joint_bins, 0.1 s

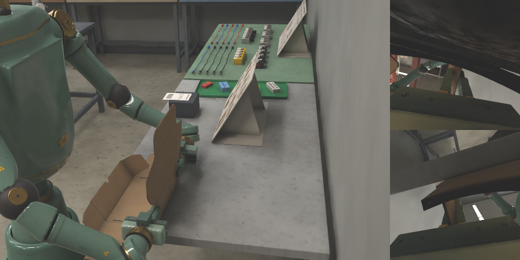R joints 38 25 -52 43 -66 92 -146, 461 -116 58, 0 100 -8, -100 0 4, 3. L joints 30 16 -23 48 139 -98 103, 459 98 51, -1 -99 -16, 100 0 -5, 14. Torso joints 394. Base. Camera 806 -1053 805, -20 87 -45, 98 21 -4

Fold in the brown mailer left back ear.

128 128 128 129 128 127 129 0 118 135 128 147 125 133 132 45 128 128 128 128
